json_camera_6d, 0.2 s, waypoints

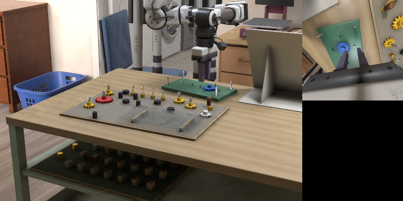R 199 -87 1888, 1 95 32, -60 26 -76, 28. Base. Camera 604, -1 -95 -32
{"arm": {"position": [0.199, -0.087, 1.888], "rotation": [0.802, 0.180, -0.570, -0.597, 0.260, -0.759], "gripper": 0.028}, "base": [0.000, 0.000, 0.000]}

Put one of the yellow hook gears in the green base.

{"arm": {"position": [0.122, -0.065, 1.814], "rotation": [0.841, 0.168, -0.515, -0.542, 0.278, -0.794], "gripper": 0.028}, "base": [0.000, 0.001, 0.000]}
